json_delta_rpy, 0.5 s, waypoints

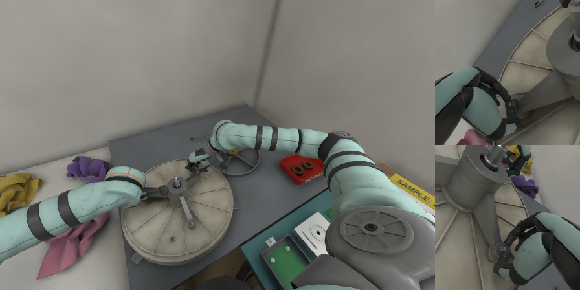R 477 -191 68, -1 -2 -100, 58 82 -2, 2, tips 14 28 90, 16 49 91, 6 36 59. L 476 -6 69, 0 1 -100, -99 13 0, 3, tips 15 -27 89, 16 -49 91, 6 -37 58. Base. Head -30 38. Camera 116 -44 561, 62 -39 -68, -49 -87 5

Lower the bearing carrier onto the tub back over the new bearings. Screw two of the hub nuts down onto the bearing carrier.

{"right": {"position": {"x": -1.4, "y": -0.8, "z": 1.3}, "rotation": {"roll": 0.6, "pitch": -0.5, "yaw": -64.8}, "grip": 0.00, "thumb": {"thumb_x": -0.1, "thumb_y": 4.4, "thumb_z": -1.8}, "index": {"index_x": 0.1, "index_y": -5.3, "index_z": -2.3}, "middle": {"middle_x": 0.0, "middle_y": 0.0, "middle_z": -2.7}}, "left": {"position": {"x": 0.7, "y": -2.3, "z": -0.5}, "rotation": {"roll": -0.4, "pitch": 0.3, "yaw": -64.9}, "grip": 0.00, "thumb": {"thumb_x": 0.4, "thumb_y": -4.2, "thumb_z": -1.7}, "index": {"index_x": 0.3, "index_y": 5.0, "index_z": -1.9}, "middle": {"middle_x": 0.0, "middle_y": 0.0, "middle_z": -2.7}}, "base": {"forward": 0.0, "left": 0.1, "turn_left": 0.0}, "head": {"pan": -0.1, "tilt": 0.0}}
